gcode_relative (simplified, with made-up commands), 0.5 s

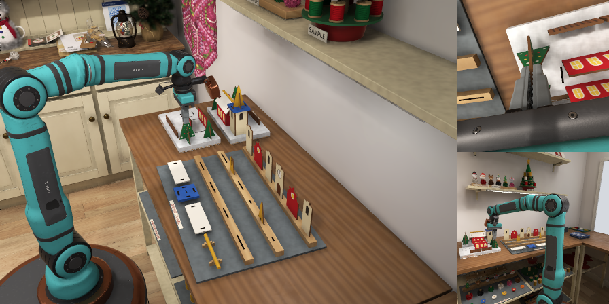R 612 47 119, 1 -1 -100, 28 96 0, 3. Base. Camera -140 -1181 893, 51 66 -54, 78 -62 -2

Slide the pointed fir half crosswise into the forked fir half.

G91 G1 X-0.5 Y0.5 Z-12.0 A0.0 B0.0 C0.0 S0.0
